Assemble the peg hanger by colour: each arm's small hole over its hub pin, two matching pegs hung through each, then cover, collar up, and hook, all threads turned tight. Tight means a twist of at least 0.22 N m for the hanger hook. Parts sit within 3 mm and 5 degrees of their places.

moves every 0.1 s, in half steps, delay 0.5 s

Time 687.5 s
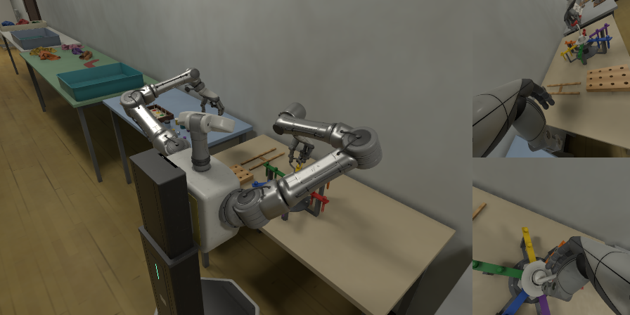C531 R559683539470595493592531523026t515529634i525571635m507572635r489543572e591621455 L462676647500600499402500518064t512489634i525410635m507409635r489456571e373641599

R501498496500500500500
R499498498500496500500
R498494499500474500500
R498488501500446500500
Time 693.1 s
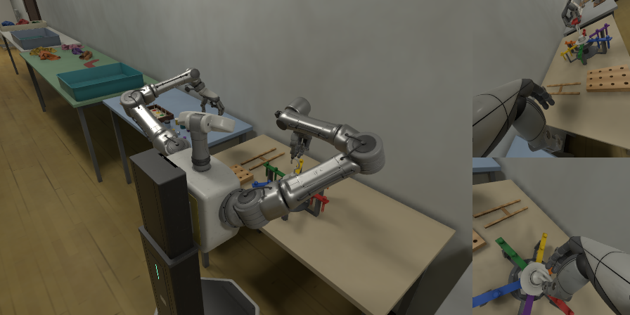C531 R558676539483595474554531578025t515530634i525571635m507572635r489543572e593623451 L462676647500600499402500518064t512489634i525410635m507409635r489456571e373640599

R494500490499386502500e509538537
R497502489499386502500
R499508489498384501500
R503516490498388499500
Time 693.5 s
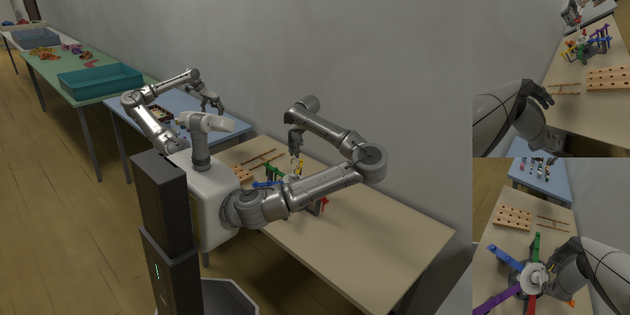C531 R558674538509595470475531592025t515530634i525571635m507572635r489543572e597632451 L462676647500600499402500518064t512489634i525410635m507409635r489456571e373640599

R503524490498404499500
R500530492498424499500e499532535
R500528494498456499500e499520520
R499522496498492499500
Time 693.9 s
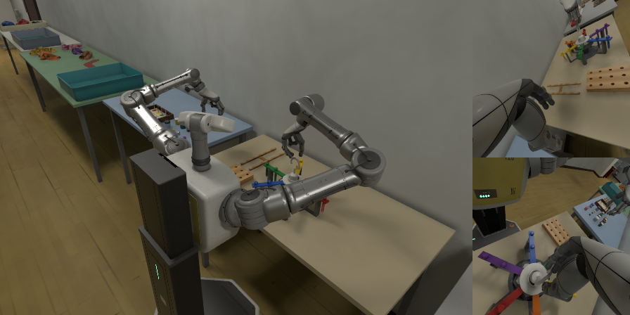C531 R558674537528595488413531539025t515530634i525571635m507572635r489543572e599640457 L462676647500600499402500518064t512489634i525410635m507409635r489456571e373641599

R499514498498530499500
R498508499500562500500
R497502503500588500500
R497498505500606500500
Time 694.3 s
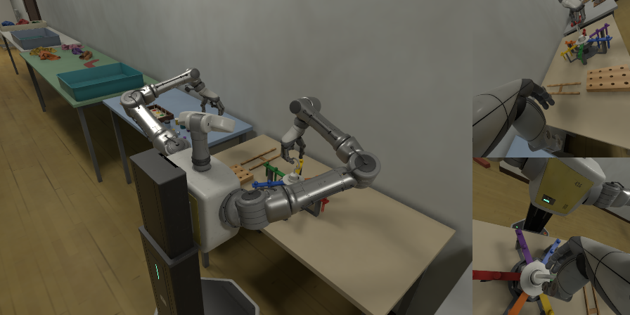C531 R559680537530595508408531478025t515530634i525571635m507572635r489543572e599649466 L462676647500600499402500518064t512489634i525410635m507409635r489456571e373641599

R497498505502614501500e502470455
R498498506502616501500m499501500
R501498504502616501500t500505499i500498500m499499500r500500498
R503498505502616499500t501509498i500496499m499497499r500500497
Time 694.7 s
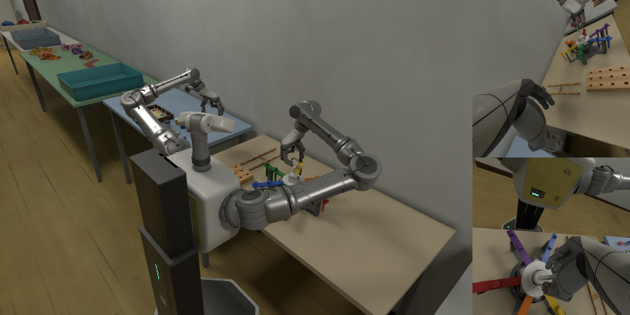C531 R558683537531595498405532506025t515530634i525571635m507572635r489543572e600649464 L462676647500600499402500518064t512489634i525410635m507409635r489456571e373641599

R505498503502616499500t501511498i499496499m500496499r500500497
R508498502502616499500t500508498r500500497e487460488
R508498502502614499500t500505499i500499500r500500497e484458498
R506496500502614499500t500502500i501500500m500499500r500500497e483460510
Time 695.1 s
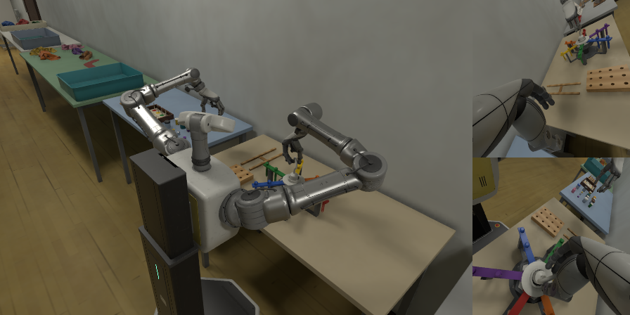C531 R558683537519595474442532575026t515529634i525571635m507572635r489543572e600643456 L462676647500600499402500518064t512489634i525410635m507409635r489456571e373640599

R507496498502614499500t499500501i501501501m500500501r500500497
R507498496501616498500m500501501r500501498
R508498494501616498500t500499500i500501501r500501500
R506498493499610498500i500501500r500501502e472458534
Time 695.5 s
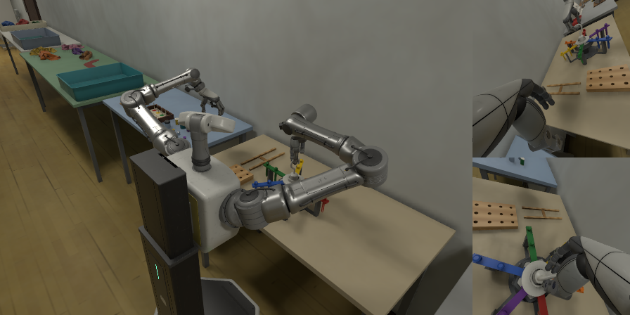C531 R558683538493595469521532592016t516535633i525567634m507569634r489543568e598635451 L462676647500600499402500518064t512489634i525410635m507409635r489456571e373641599

R504498493498592499500m500501500
R502498494498570499500t499500500i500501500r500500502
R501498496501540498500r500499502
Rr500499502
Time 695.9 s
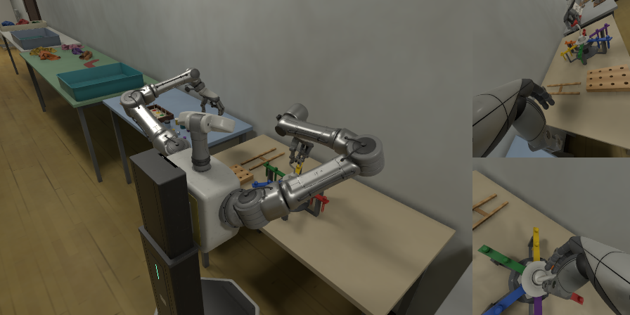C531 R559683539472595486584531543019t516533634i526568635m507569635r489544564e594627454 L462676647500600499402500518064t512489634i525410635m507409635r489456571e373641599

hold
Rr500500501
R501498498498496499500m500501501r500500501
R498494499498474499500
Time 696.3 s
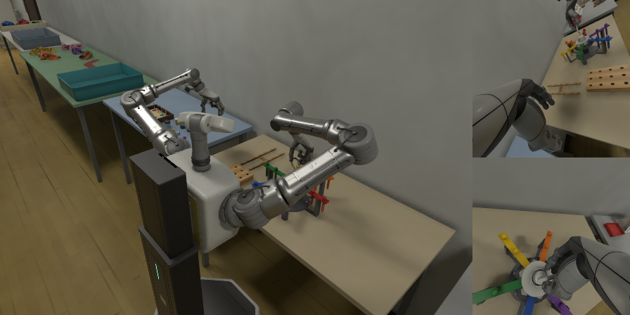C531 R560683539469595505594531486021t515532634i526569635m507569635r489544567e589620459 L462676647500600499402500518064t512489634i525410635m507409635r489456571e373641599

R498488501499446502500m500501500r500500501
R496480501501416502500t500499500i500502500m500501500r500500502
R494476500502394501500
R494472500500386500500i500502500m500501500e518524470
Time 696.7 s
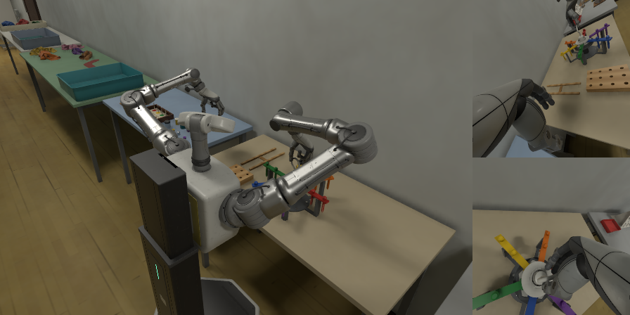C531 R560683539470595505594531484022t515531634i526569635m507569635r489544569e589619460 L462676647500600499402500518064t512489634i525410635m507409635r489456571e373641599

R492472500500386500500t500499500
R490476497502386501500
R491484495501386502500
R493490494501386502500
